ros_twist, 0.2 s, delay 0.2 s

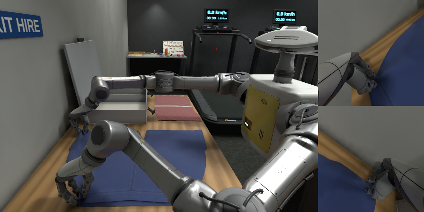R 883 -172 17, 0 0 -100, 100 -2 0, 0, tips 16 34 133, 24 48 134, 4 49 135, -11 51 131. L 780 230 17, 0 0 -100, -100 3 0, 1, tips 16 -33 134, 25 -50 134, 3 -50 135, -11 -50 131. Base. Camera 585 734 479, -8 -94 -34, -100 8 2

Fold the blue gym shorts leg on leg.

right_twist: {linear: {x: -0.026, y: 0.001, z: 0.098}, angular: {x: 0.00, y: 0.00, z: 0.00}}
right_gripper: {position: 0.000}
right_thumb: {thumb_x: 0.000, thumb_y: 0.000, thumb_z: 0.000}
right_index: {index_x: 0.000, index_y: 0.000, index_z: 0.000}
right_middle: {middle_x: 0.000, middle_y: 0.000, middle_z: 0.000}
right_ring: {ring_x: 0.000, ring_y: 0.000, ring_z: 0.000}
left_twist: {linear: {x: -0.016, y: -0.002, z: 0.068}, angular: {x: 0.00, y: 0.00, z: 0.00}}
left_gripper: {position: 0.000}
left_thumb: {thumb_x: 0.000, thumb_y: 0.000, thumb_z: 0.000}
left_index: {index_x: 0.000, index_y: 0.000, index_z: 0.000}
left_middle: {middle_x: 0.000, middle_y: 0.000, middle_z: 0.000}
left_ring: {ring_x: 0.000, ring_y: 0.000, ring_z: 0.000}
cmd_vel: {linear: {x: 0.000, y: 0.000}, angular: {z: 0.00}}
